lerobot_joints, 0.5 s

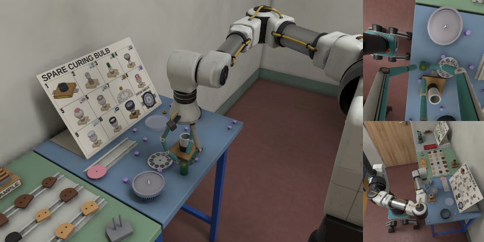R joints 97 32 -94 129 89 -87 119, 447 -16 63, 0 0 -100, 93 -36 0, 41, tips 0 -27 199, 24 14 199, -23 14 199. Torso joints 284. Base. Camera 100 528 644, 45 -69 -57, -83 -55 0
{"j1.pos": 96.6, "j2.pos": 31.6, "j3.pos": -94.3, "j4.pos": 129.2, "j5.pos": 88.5, "j6.pos": -87.0, "j7.pos": 118.7, "grip.pos": 24, "thumb_x.pos": 0.0, "thumb_y.pos": -27.3, "thumb_z.pos": 199.5, "index_x.pos": 23.7, "index_y.pos": 13.5, "index_z.pos": 199.5, "middle_x.pos": -22.8, "middle_y.pos": 13.8, "middle_z.pos": 199.1, "t1.pos": 284.2, "forward.pos": 0.0, "left.pos": 0.0, "turn_left.pos": 0.0}

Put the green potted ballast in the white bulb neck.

{"j1.pos": 95.6, "j2.pos": 31.3, "j3.pos": -94.8, "j4.pos": 129.1, "j5.pos": 87.4, "j6.pos": -86.1, "j7.pos": 115.3, "grip.pos": 24, "thumb_x.pos": 0.0, "thumb_y.pos": -27.6, "thumb_z.pos": 199.4, "index_x.pos": 23.2, "index_y.pos": 13.1, "index_z.pos": 199.4, "middle_x.pos": -22.9, "middle_y.pos": 13.9, "middle_z.pos": 199.0, "t1.pos": 284.3, "forward.pos": -0.1, "left.pos": 0.0, "turn_left.pos": 0.0}
